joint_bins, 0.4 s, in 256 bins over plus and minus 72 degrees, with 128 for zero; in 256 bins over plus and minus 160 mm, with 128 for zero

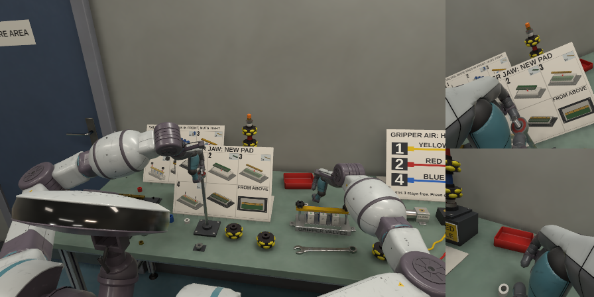R joints 114 59 -74 79 -91 46 -159, 937 -397 68, 13 37 -92, 99 1 14, 17, tips 24 32 133, 25 85 135, 9 54 93. L joints 132 37 -73 115 63 -93 84, 732 16 239, 10 -16 -98, -99 -12 -8, 12, tips 24 -34 134, 26 -78 134, 9 -56 79. Torso joints 297. Base. Camera -213 -333 798, 88 24 -41, 23 -97 -6

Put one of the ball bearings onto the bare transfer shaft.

128 127 127 128 126 129 130 36 128 128 128 128 128 128 128 128 128 127 128 128 128 127 129 129 0 128 128 128 128 128 128 128 128 128 128 128 128 128
